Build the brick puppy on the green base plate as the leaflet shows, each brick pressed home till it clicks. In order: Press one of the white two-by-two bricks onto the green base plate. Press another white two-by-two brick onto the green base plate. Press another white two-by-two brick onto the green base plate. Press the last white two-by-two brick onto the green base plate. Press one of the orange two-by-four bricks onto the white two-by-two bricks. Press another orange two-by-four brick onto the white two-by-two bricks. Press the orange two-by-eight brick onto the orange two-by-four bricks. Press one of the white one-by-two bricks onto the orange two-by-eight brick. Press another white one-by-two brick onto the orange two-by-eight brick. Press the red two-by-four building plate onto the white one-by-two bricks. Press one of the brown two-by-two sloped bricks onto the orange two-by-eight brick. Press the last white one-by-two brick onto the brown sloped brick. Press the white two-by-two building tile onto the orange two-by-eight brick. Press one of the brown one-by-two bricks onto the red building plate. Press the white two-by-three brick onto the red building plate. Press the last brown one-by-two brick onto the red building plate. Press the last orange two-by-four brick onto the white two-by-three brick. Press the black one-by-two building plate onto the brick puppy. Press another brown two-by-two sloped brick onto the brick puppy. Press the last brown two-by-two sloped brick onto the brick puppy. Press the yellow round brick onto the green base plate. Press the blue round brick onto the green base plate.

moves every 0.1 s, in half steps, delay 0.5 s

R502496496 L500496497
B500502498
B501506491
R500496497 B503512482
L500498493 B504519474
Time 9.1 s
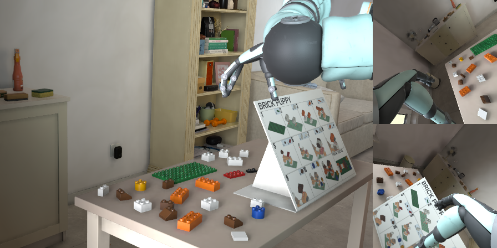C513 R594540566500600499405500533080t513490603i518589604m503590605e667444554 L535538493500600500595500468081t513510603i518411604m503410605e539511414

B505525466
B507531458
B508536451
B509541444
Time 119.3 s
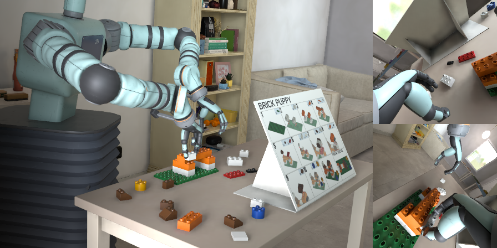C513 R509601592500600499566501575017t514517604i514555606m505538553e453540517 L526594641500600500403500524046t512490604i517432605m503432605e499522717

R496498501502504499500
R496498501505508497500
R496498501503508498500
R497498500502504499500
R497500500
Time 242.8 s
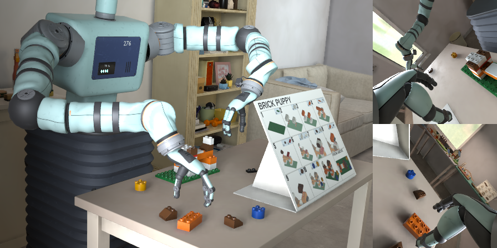C513 R508602507500600500588500453069t513499605i517579607m503582605e413556517 L539579582500600500566500575058t513496604i518425605m504425605e554517669

R500526503t500511500i500494499m500488500
R500538503t500511500m500488500
R497546502t500510500i500492499m500488500
R497538502500500500500t500510500i500490500m500488500
R500526503t499510500i500489500m500488500
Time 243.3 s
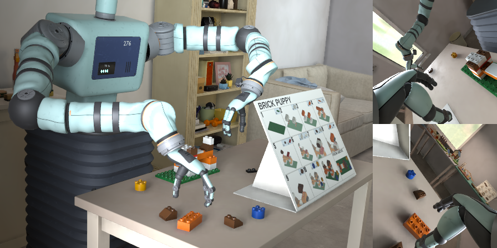C513 R508602507500600500588500453070t513498605i518581607m503581605e413557517 L539579582500600500566500575058t513496604i518425605m504425605e554517669

R500512503t499510500i500488500m500490500
Rt500509500i500488500m500495500
Rt501505498i500496499m500498499
Rt502519494i500491497m500493497
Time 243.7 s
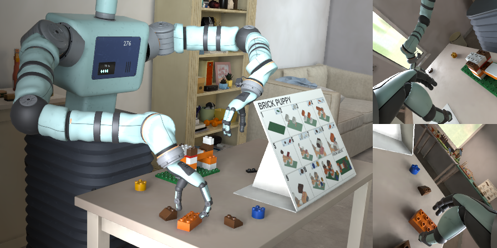C513 R508611507500600500588500453049t513509605i518575606m503568605e414560520 L539579582500600500566500575058t513496604i518425605m504425605e554517669

Rt503531487i499484494m501488495
Rt503533486i499481493m501487494
Rt503534486i499478493m501483494
hold
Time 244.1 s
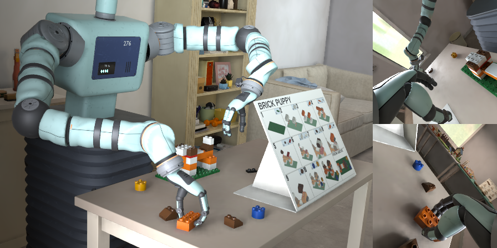C513 R508615507500600500588500453029t513518605i518561606m503559606e414562521 L539579583500600500566500575058t513496604i518425605m504425605e554517669

R498492501
R500478503500498500500t502534485
R499462508500492500500
R496448529500482500500
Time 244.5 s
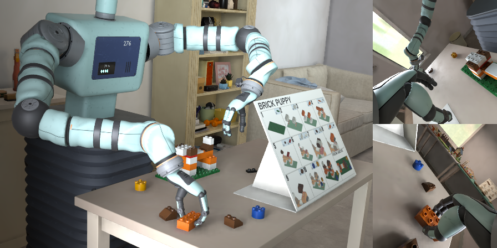C513 R508615507500600500588500453025t514521604i517559605m504559605e414562521 L539579582500600500566500575058t513496604i518425605m504425605e554517669

R496440554500470500500t502534485i501481493m500485494
R495442579500462500500
R495446601500458500500t501533486
R495454611501456502500
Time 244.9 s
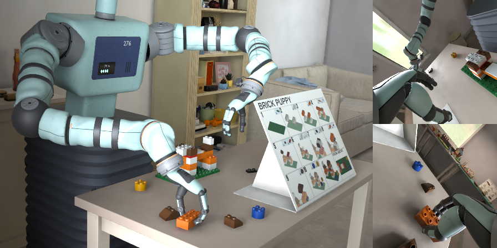C513 R508612507500600500589500454025t514520604i516558605m504557605e413560519 L539579582500600500566500575058t513496604i518425605m504425605e554517669

R493462615501454502500
R495468618503454500500
R495472618503456500500
R493476619503456500500
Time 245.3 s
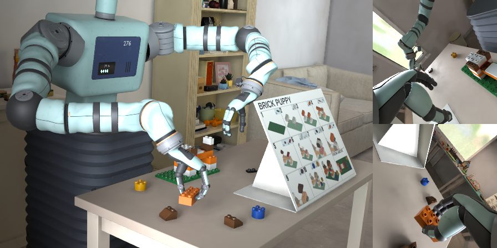C513 R508601518500600499596500472025t514520604i517558605m503558605e412557517 L539579582500600500566500575058t513496604i518425605m504425605e554517669

R493478619501456502500
R495480621500454500500
R493484619500454500500
R493488612503456500500t502532486i499482494
